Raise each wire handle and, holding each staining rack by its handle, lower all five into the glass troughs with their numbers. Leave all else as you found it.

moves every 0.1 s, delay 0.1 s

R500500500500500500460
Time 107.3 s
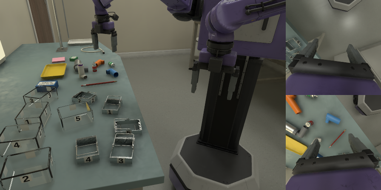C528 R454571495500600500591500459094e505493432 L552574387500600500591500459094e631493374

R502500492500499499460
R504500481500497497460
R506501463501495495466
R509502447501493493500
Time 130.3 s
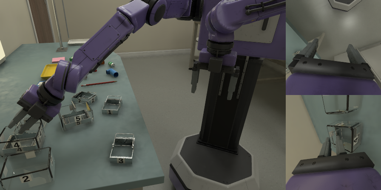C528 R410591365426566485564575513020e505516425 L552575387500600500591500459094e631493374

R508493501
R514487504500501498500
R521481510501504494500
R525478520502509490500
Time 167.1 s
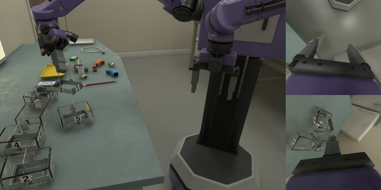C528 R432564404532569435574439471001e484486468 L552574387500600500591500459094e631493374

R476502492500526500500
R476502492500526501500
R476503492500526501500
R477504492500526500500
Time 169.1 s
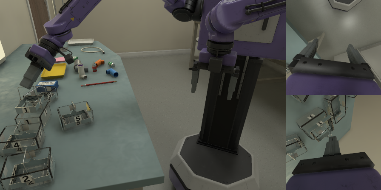C528 R406573395458569441510439421001e491485454 L552574387500600500591500459094e631493374

R498510500506500500500
R498518500507500500500
R499524500
R500529500
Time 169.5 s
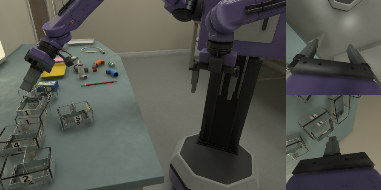C528 R405578395458573446510444418001e491488450 L552575387500600500591500459094e631493374

R500530501e491518498
R500526500
R500521500
R500515500
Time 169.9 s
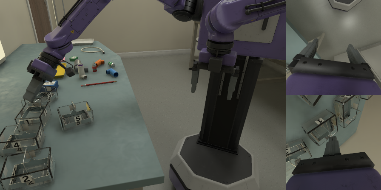C528 R405587395458573446509445417001e488493450 L552574387500600500591500459094e631493374

R500511500
hold
hold
hold
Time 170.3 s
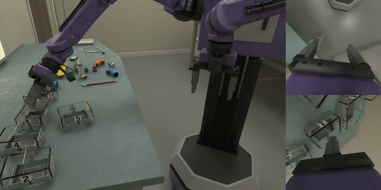C528 R405590395458573446510445417001e487495450 L552574387500600500591500459094e631493374

hold
R501500500500500500529
hold
hold
hold
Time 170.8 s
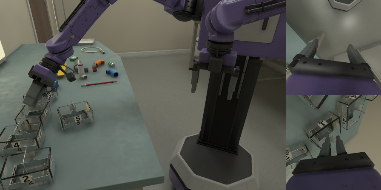C528 R405590395458573446510445417030e487495450 L552574387500600500591500459094e631493374

R502497502
R504492505
R509484510
R515474514
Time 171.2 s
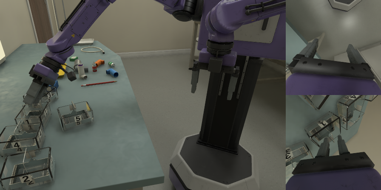C528 R406588396458573446510445417030e488493451 L552575387500600500591500459094e631493374

R522463517
R529453519e526450516
R530451517
R527457514
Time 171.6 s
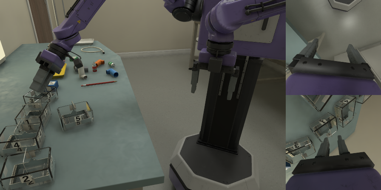C528 R414575402458573446510444417030e494479457 L552575387500600500591500459094e631493374

R519470510
R511483505
hold
hold
